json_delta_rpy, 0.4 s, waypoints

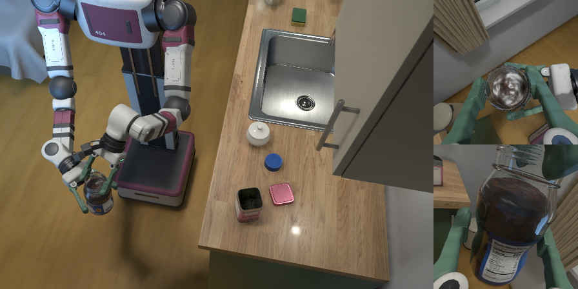R 609 77 1068, 52 84 -14, 85 -51 11, 98. L 604 82 1162, 63 -33 -70, -39 -92 9, 58. Camera 1024 475 2162, -52 -6 -85, -18 98 3

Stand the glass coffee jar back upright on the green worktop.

{"right": {"position": {"x": -17.7, "y": -25.8, "z": 3.8}, "rotation": {"roll": -0.1, "pitch": 0.0, "yaw": 0.0}}, "left": {"position": {"x": -0.7, "y": 0.0, "z": 1.4}, "rotation": {"roll": -0.1, "pitch": 0.0, "yaw": 0.0}, "grip": 0.48}}
